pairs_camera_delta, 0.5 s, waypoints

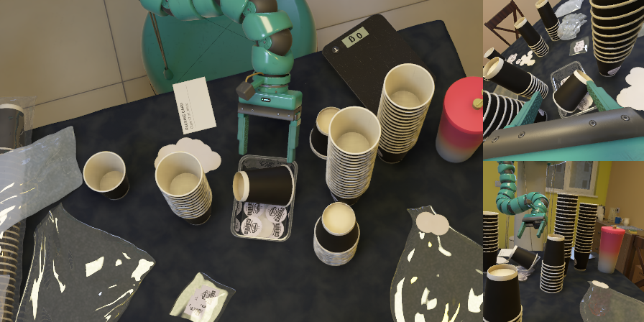R 48 -18 1532, -5 95 31, -93 -16 34, 86. Camera 1596, -8 -33 -94

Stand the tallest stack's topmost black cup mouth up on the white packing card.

position x=+11 y=+14 z=+23 rotation rx=+5.1 ry=+23.8 rz=+19.7
